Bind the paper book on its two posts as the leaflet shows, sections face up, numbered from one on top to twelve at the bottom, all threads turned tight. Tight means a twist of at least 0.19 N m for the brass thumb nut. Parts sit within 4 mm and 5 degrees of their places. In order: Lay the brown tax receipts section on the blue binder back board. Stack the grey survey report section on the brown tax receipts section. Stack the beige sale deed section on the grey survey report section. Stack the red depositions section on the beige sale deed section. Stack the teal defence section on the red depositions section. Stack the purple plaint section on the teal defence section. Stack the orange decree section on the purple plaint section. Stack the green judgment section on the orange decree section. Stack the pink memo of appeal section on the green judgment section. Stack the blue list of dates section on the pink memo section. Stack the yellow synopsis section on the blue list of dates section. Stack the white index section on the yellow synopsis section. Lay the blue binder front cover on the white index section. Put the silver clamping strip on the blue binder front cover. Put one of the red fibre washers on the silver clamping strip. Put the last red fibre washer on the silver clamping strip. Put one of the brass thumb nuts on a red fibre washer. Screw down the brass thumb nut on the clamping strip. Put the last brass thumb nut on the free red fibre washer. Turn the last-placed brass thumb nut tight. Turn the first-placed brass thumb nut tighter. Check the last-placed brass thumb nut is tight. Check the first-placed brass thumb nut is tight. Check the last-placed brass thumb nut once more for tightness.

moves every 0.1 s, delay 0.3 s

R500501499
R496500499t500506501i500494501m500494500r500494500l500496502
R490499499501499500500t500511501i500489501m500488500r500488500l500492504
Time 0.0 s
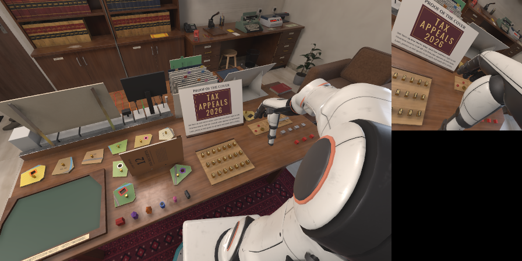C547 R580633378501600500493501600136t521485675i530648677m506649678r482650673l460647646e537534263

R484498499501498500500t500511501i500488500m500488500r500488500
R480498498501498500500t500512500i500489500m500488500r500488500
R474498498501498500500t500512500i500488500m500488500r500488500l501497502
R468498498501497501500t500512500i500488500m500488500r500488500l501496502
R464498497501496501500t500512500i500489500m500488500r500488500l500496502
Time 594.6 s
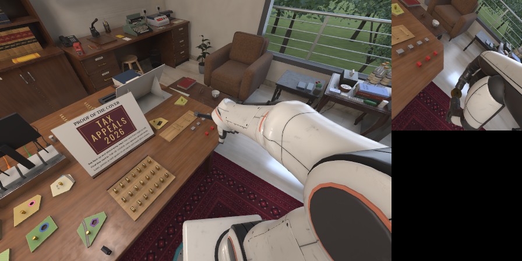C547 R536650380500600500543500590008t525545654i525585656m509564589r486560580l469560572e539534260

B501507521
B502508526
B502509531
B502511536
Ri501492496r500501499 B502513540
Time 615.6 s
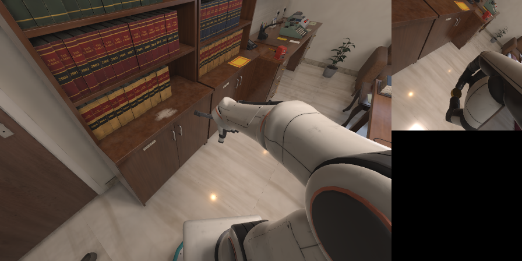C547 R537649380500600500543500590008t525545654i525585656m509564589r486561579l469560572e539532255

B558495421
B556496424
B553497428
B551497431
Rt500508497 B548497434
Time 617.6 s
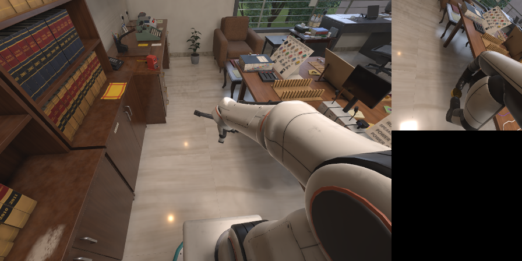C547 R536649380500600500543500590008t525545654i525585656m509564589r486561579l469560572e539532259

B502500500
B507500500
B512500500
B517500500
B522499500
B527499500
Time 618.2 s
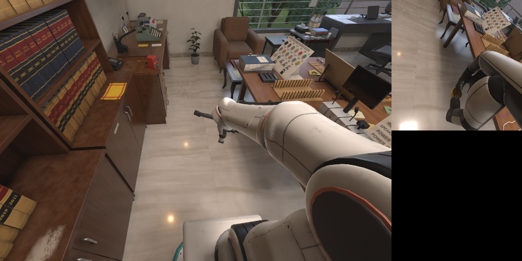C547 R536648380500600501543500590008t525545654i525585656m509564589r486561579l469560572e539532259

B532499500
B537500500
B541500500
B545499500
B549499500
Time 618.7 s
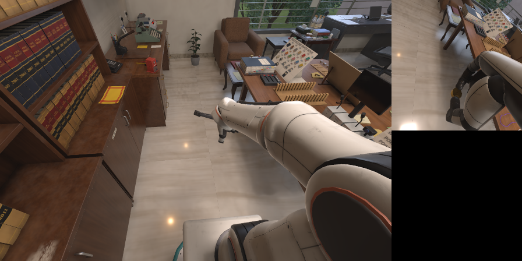C547 R536648380500600501543500590008t525545654i525585656m509564589r486561579l469560572e539532257

B554499500
B556499499
B559499499
B563499500
B566499500
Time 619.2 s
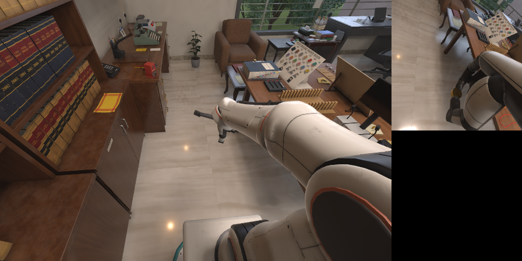C547 R536649380500600500543500590008t525545654i525585656m509564589r486561579l469560572e539532256

B567499500
B569499500
B571498500
B572498500
B574499500
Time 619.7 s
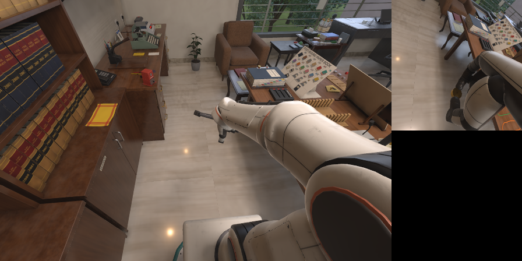C547 R536649380500600500543500590008t525545654i525585656m509564589r486561579l469560572e539532255

B573499500
B574499500
B573498499
B572498499
B573499500
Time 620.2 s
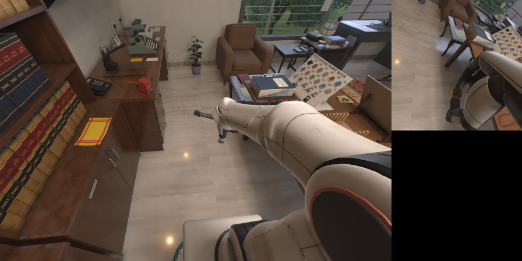C547 R537649380500600500543500590008t525545654i525585656m509564589r486561579l469560572e539532255

B572499500
B569499500
B567499500
B564499500
B561499500
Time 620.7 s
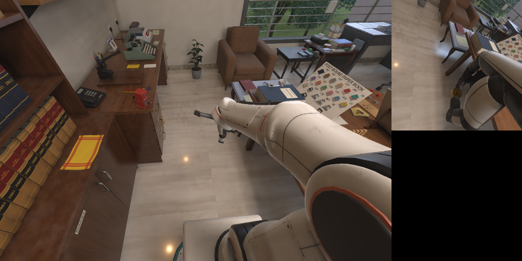C547 R537649380500600500543500590008t525545654i525585656m509564589r486561579l469560572e539532255

B559499500
B556499500
B553499500
B549499500
B545499500
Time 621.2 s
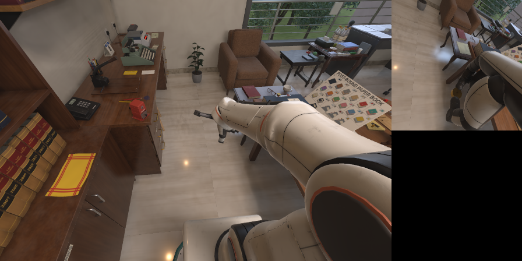C547 R536649380500600500543500590008t525545654i525585656m509564589r486561579l469560572e539532256

B541499500
B536499500
B531499499
B526500499
B521500500
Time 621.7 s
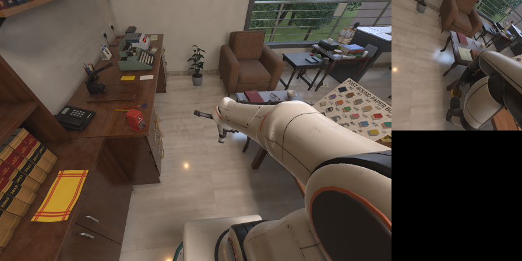C547 R536649380500600500543500590008t525545654i525585656m509564589r486561579l469560572e539532257

B516500501
B511500500
B506500500
B503500499
B503502495
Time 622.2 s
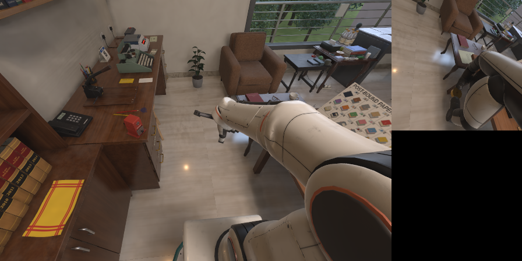C547 R536649380500600500543500590008t525545654i525585656m509564589r486561579l469560572e539532258

B506504488
B511507481
B515510474
B518512468
B521514462
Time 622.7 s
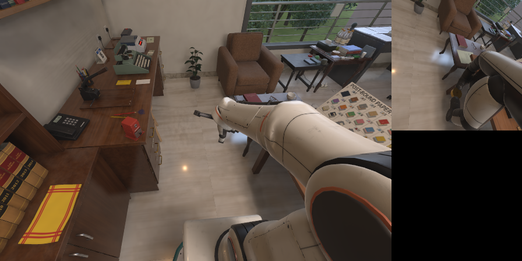C547 R536648380500600500543500590008t525545654i525585656m509564589r486561579l469560572e539532259

B525516456
B528517450
B532519445
B534521441
B536522436
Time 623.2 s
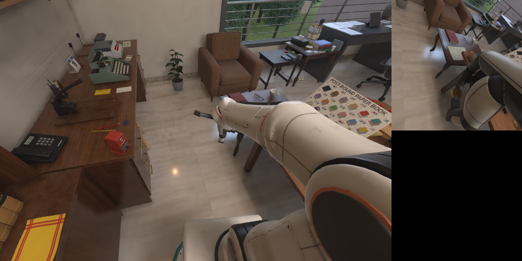C547 R536648380500600500543500590008t525545654i525585656m509564589r486561579l469560572e540532258

B540524430
B542525428
B543525425
B545526422
B547527419
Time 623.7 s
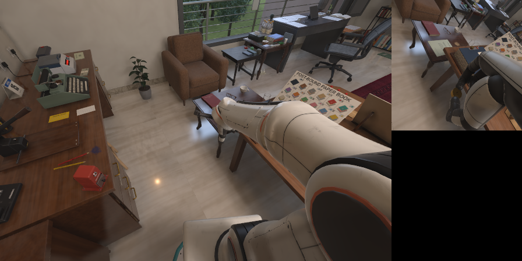C547 R536648380500600500543500590008t525545654i525585656m509564589r486561579l469560572e540532257

B547528418
B548528417
B548528417
B549528416
B548528417
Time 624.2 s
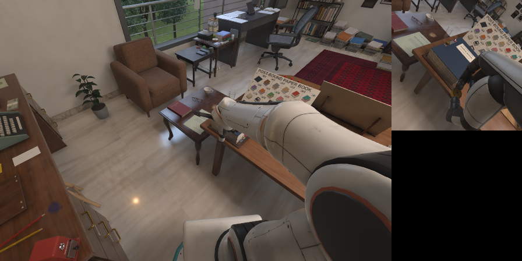C547 R537649380500600500543500590008t525545654i525585656m509564589r486561579l469560572e541532257

B547527419
B546527420
B544526422
B543525425
B541524429
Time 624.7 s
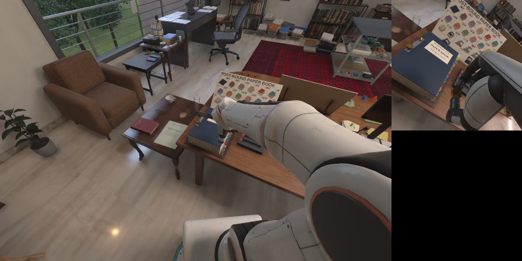C547 R537649380500600500543500590008t525545654i525585656m509564589r486561579l469560572e541532257

B539524432
B536522437
B534521440
B531519446
B528517451
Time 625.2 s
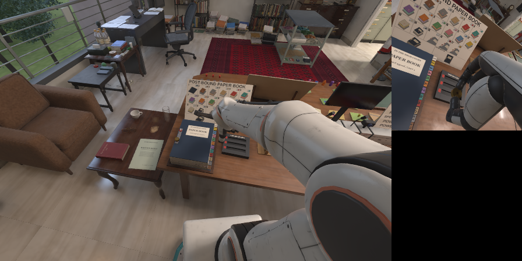C547 R537649380500600500543500590008t525545654i525585656m509564589r486561579l469560572e540532257

B525515456
B521513462
B517511469
B513509476
B510507482
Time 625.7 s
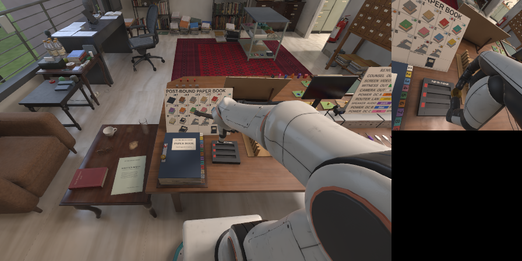C547 R537649380500600500543500590008t525545654i525585656m509564589r486561579l469560572e540532258

Rt502507497i501492496 B507505488
hold
hold
hold
hold
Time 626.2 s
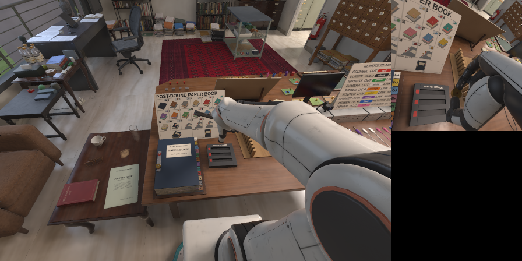C547 R537649380500600500543500590008t525545654i525585656m509564589r486561579l469560572e539532259

hold
R491496499500501500500
R480494498500504500500
R464497497500511500500
R452503496499517500500
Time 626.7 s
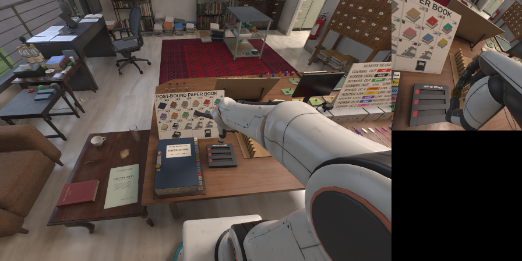C547 R536648380500600500543500590008t526545654i525585656m509564589r486561579l469560572e539532259

R446509495499520500500
R444513495499521500500
R445516495499521500500
R444517495499521501500
R445518494498521501500
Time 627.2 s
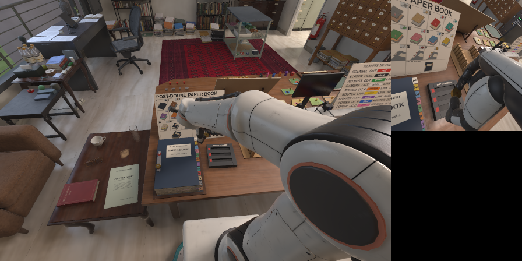C547 R513649378500600501566499575008t526545654i525585656m509564589r486561579l469560572e537532268

R445519494498521501500
R446520495498521501500
R446521496499521502500
R449524498499521502500
R451527498499520502500
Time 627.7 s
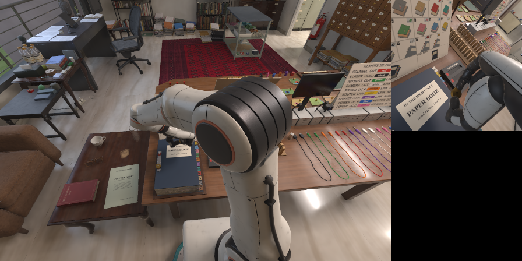C547 R483659376501600501591498542008t526545654i525585656m509564589r486561579l469560572e516538290

R461527500499513502500
R472524501499506502500
R484515501
R493507500
R498502500
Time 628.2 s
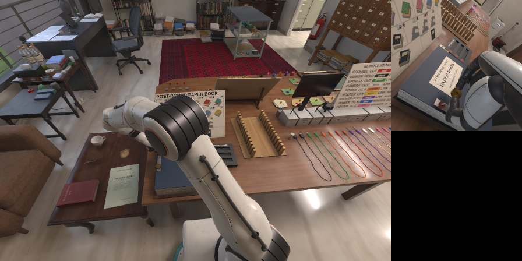C547 R457672375502600501599498510008t526545654i525585656m509564589r486561579l469560572e493556305

hold
hold
R501499499
hold
hold
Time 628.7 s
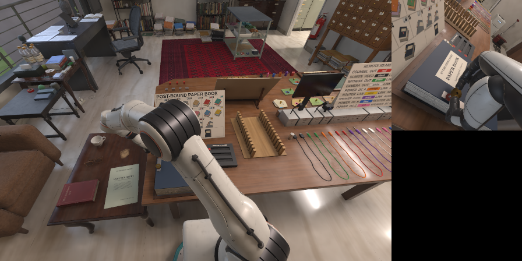C547 R454676376500600500600500510008t526545654i525585656m509564589r486561579l469560572e489560308

R501498499
R502497499
hold
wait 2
R501503499
R501507498
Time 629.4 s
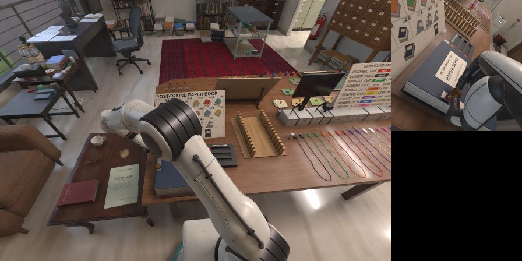C547 R454675375500600500600500510008t526545654i525585656m509564589r486561579l469560572e490560307

R501507499
R501504499
R501503499
R501503499
R501502499t500508497
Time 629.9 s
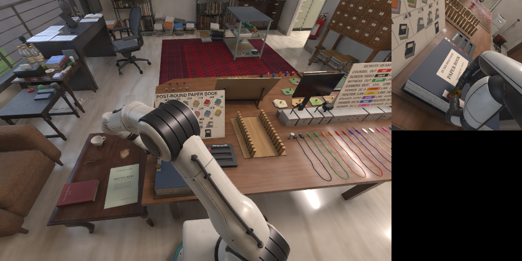C547 R454678375500600500600500510008t526545654i525585656m509564589r486561579l469560572e489561308

hold
hold
R500502499
R500505499t500506498i501494498
R501504499t500502499i500498499
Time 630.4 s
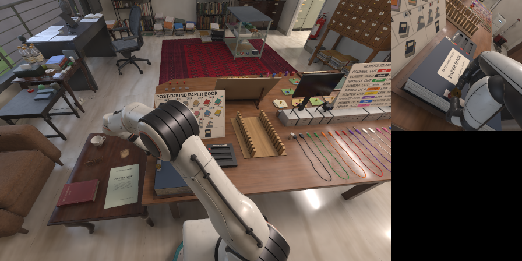C547 R454679375500600500600500510008t525545654i525585656m509564589r486561579l469560572e488561308

Rt500499500i500501500
Rt500498500
Rt500498500i500501500
Rt500498500i500502500
Rt499495500i499506500m500499502r500499502l500499502
